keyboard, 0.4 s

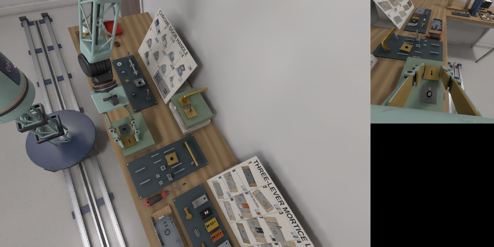R -150 797 258, 31 73 -60, -89 0 -46, 57. Base. Camera 891, 13 91 40, 99 -14 0

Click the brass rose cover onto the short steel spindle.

> d39 r30 s6 e1 l2 z3
